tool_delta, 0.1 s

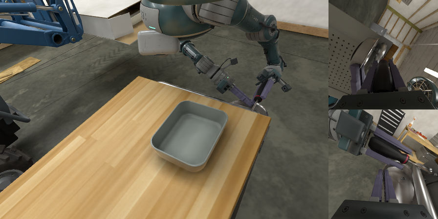R 259 552 563, 68 50 -54, -42 -35 -84, 5. L 271 499 526, -57 0 -82, 49 -80 -34, 32. Camera 1395, -9 69 72, 99 14 0

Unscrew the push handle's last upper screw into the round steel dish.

R500500500500500500496 L500502500501500561468
